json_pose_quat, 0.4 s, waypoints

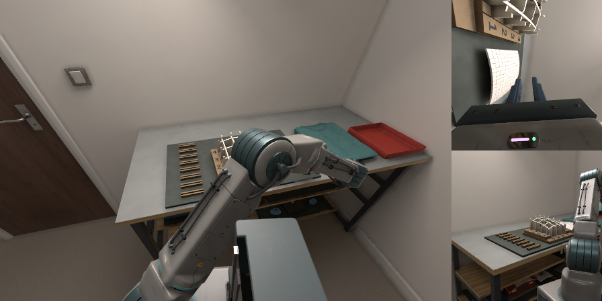R -405 -477 149, 26 -92 -30, 25 -24 94, 22. Base. Head -93 39. Camera -80 65 592, -3 -77 -63, -100 5 0
{"arm": {"position": [-0.405, -0.477, 0.149], "rotation": [0.590, 0.786, 0.182, 0.032], "gripper": 0.022}, "base": [0.000, 0.000, 0.000], "head": [-1.616, 0.686]}

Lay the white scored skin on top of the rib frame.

{"arm": {"position": [-0.429, -0.467, 0.131], "rotation": [0.624, 0.775, 0.083, 0.059]}}
